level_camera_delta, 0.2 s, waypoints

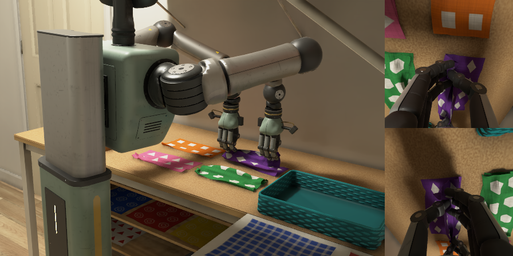R 299 527 1479, 4 100 5, -63 6 -77, 0, tips 0 -6 143, 23 1 144, 0 11 147, -23 2 144. L 159 538 1584, 4 100 6, 63 -7 77, 0, tips 0 7 144, 23 1 144, 0 -11 148, -23 2 144. Base. Camera 1373, 1 28 96, 100 -3 0

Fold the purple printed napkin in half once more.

R491495490499500501500t500508496i500500500m500490497r500500500 L493496491499501500500t500491496i500500499m500512496r500500500 B500500500
